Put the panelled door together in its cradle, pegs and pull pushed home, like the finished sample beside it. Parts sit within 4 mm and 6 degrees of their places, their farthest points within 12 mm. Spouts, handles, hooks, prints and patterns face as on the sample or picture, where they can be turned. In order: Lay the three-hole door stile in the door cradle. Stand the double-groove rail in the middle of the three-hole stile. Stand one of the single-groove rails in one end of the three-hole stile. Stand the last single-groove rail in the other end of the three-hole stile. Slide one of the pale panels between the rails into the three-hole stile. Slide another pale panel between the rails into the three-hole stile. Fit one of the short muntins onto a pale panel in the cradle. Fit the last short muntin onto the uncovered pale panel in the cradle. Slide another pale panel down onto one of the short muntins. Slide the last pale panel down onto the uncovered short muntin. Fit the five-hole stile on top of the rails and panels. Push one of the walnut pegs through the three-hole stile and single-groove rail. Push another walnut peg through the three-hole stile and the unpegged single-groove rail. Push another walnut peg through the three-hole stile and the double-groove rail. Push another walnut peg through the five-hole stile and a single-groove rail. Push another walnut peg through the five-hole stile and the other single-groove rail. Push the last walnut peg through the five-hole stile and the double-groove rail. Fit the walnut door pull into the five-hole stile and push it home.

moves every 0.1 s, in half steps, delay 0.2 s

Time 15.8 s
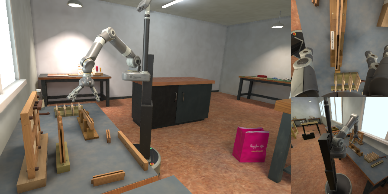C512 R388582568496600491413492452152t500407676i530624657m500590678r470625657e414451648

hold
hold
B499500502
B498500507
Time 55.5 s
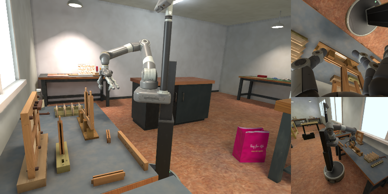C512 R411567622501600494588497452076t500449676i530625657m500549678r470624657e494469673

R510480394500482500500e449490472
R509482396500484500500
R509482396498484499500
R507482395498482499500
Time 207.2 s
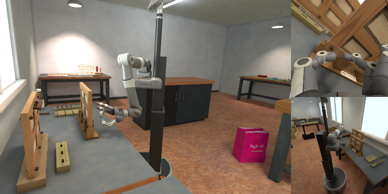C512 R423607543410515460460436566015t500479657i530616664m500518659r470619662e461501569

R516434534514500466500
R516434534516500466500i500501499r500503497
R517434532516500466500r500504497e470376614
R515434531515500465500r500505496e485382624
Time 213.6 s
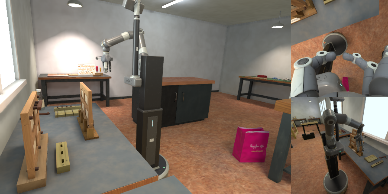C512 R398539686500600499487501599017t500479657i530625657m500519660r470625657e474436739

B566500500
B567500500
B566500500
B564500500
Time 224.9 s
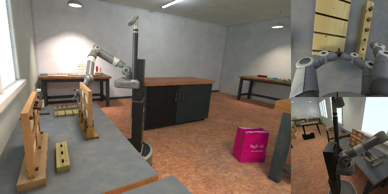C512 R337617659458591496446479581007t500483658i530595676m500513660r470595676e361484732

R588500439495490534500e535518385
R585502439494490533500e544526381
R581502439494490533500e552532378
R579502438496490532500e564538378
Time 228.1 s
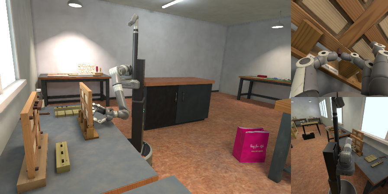C512 R396618578411496455468436570007t500483658i530595676m500513660r470595676e429535650

Rt500508496i500500501m500490496
R487498495t500511493i500502499m500484491r500502499
R480498491499502502500t500513492i500501499m500480489r500501499
R474498488
R471498486499504502500i500499500r500499500
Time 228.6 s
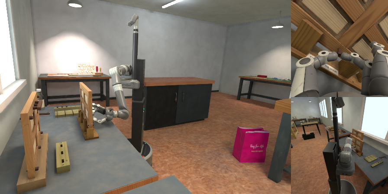C512 R396618578411497455468436570007t500483658i530595676m500514660r470595676e429535650

R465498485t500513493m500479488
R463498484496504503500
R463496484
R465496485498504504500
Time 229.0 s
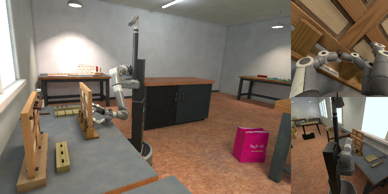C512 R394618576410496457469436570008t500483657i530595676m500514659r470595676e429537650

R462496486
R462496486499502502500
R468494487499502502500
hold
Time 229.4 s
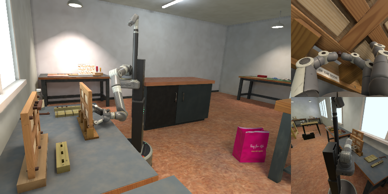C512 R390618574409493459472436572008t500483657i530595676m500514659r470595676e428539650

hold
R483496498t500507497m500486494
R494496503t500501500m500497500
R495496504t500499500m500501500
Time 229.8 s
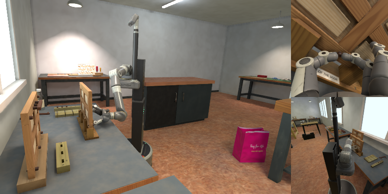C512 R389618574409493459473436572008t500484656i530595676m500515658r470595676e428540650

Rt500497500m500503500
R496496503
R501498503
R519498510
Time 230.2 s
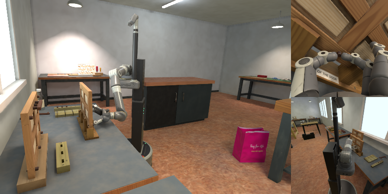C512 R389617574409493460473436572010t500482657i530595676m500515659r470595676e428539650

R534500521e512492499
R533498532500502496500t500499500i500507497m500501500r500507497e503484499
R519498544500504491500i500516491m500501501r500516492
R498494563502506483500t500498501i500517491m500502501r500517491
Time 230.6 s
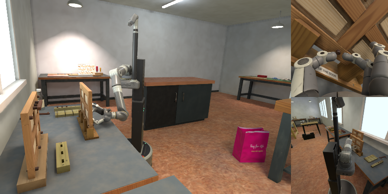C512 R393617577409493460473436572014t500480657i530595676m500517659r470595676e430538650

R478490579503510474500i500516490r500516490
R462488591504512468500i500514490r500514490
R453488595505512466500i500511491r500511491e419414531
R447490594505512466500i500508493r500508493e406422542
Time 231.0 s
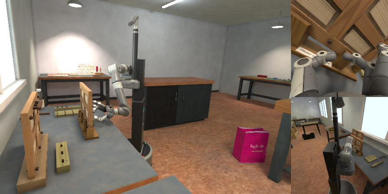C512 R394617590407505463468439573017t500479657i530612667m500519660r470612667e425526651

R444490590505512466500i500505496e405424553
R442490589505512466500e407428563
R439492587505514466500e404432576
R432492584506512464500e403434591
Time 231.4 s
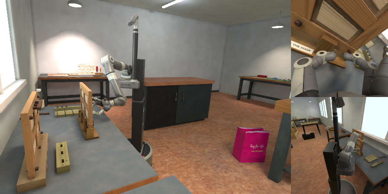C512 R383615611409531471458447573017t500479657i530624658m500519660r470624658e406508660

R428494579506512464500e403438604
R425494575505512466500e425436605
R423496570505510466500e449432602
R424496565505510466500e452442610
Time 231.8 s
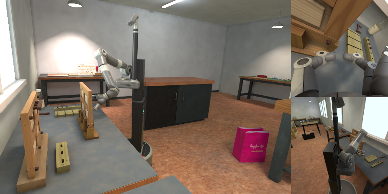C512 R369614630419554480452456576018t500478657i530625657m500519660r470624657e385493679

R417498564505510466500e448456617
R411500563506510464500e454468618
R408500560504510463500e462478611
R409504555503510465500e466490600
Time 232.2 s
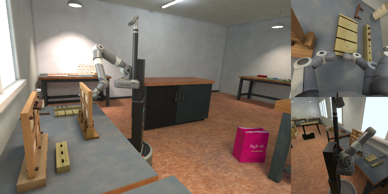C512 R351614645434574488448466578018t500478657i530625657m500519660r470624657e373481703

R408506552505510466500e467506587
R404508550506510464500e463522580
R404508548504510463500e459540576
R402508547505510466500e456558569
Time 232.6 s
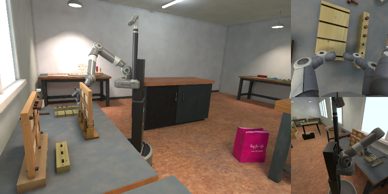C512 R331615658455589496447477582018t500478657i530625657m500519660r470624657e365479726

R404510546505510466500e455574558
R412512541504508468500e455588549
R423514538504508472500
R446520528503506479500
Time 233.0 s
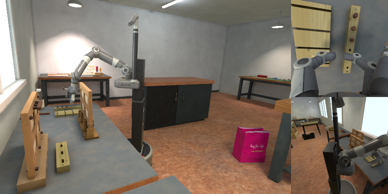C512 R310617668480598502450489586018t500478657i530625657m500519660r470624657e356491741

R470524513501502489500
R487518507502502496500
R496506503
hold
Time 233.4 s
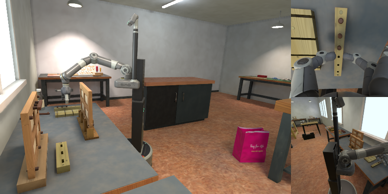C512 R298621674497600504452495588018t500478657i530625657m500519660r470625657e350506744

hold
R501514498501498503500
R502530496t500504500m500496500
R502534496t500505500m500495500
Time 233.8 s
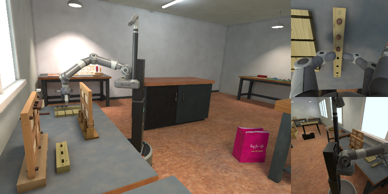C512 R297622675498600504453495588018t500478657i530625657m500519660r470625657e349507743

R501528498
R499516502t500504500m500495500
Rt500503500m500495500
Rt500498500m500499500
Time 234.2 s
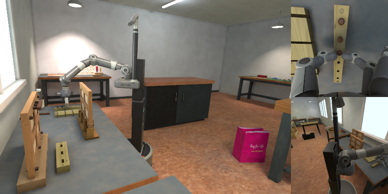C512 R298629674497600505452494587010t500482657i530625657m500515660r470625657e348511742

Rt500501499i500499501m500497498r500498501
Rt500503498i500495504m500494496r500493506
Rt500502499i500493506m500496498r500493506
Rt500504498i500493505m500495497r500493505
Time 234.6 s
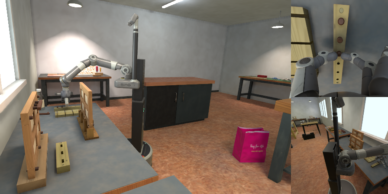C512 R297629674497600505452494587008t500482658i530625657m500513660r470624657e348511742

Ri500492506m500494497r500492506
Rt500505498i500492506m500493497r500492506
R500498500t500505497i500492505m500492496r500492505
R500492500t500506497i500492505m500491496r500492505
